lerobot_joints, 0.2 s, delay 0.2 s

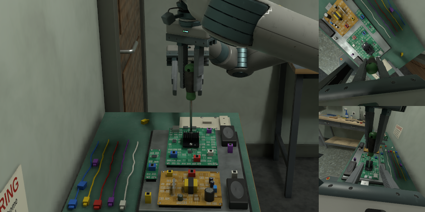R joints 54 37 -39 112 -76 71 -32, 554 -35 145, -3 88 -47, 100 4 0, 60. L joints 115 21 -96 102 113 -88 -42, 542 37 188, 0 1 -100, 86 -52 0, 33. Torso joints 613. Base. Camera 497 1234 629, 10 -92 -39, -99 -10 -2
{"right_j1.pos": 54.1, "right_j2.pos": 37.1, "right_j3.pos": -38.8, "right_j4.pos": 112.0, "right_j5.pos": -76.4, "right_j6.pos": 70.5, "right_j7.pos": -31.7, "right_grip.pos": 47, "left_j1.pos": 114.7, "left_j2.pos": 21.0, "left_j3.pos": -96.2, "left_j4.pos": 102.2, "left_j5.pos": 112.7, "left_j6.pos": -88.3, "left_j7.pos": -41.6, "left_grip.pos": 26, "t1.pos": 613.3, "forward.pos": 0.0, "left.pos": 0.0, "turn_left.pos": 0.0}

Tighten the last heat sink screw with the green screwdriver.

{"right_j1.pos": 54.1, "right_j2.pos": 37.0, "right_j3.pos": -38.8, "right_j4.pos": 111.9, "right_j5.pos": -76.4, "right_j6.pos": 70.6, "right_j7.pos": -31.7, "right_grip.pos": 47, "left_j1.pos": 108.3, "left_j2.pos": 21.0, "left_j3.pos": -88.1, "left_j4.pos": 101.8, "left_j5.pos": 108.4, "left_j6.pos": -95.1, "left_j7.pos": -105.0, "left_grip.pos": 18, "t1.pos": 613.6, "forward.pos": 0.1, "left.pos": 0.1, "turn_left.pos": 0.0}
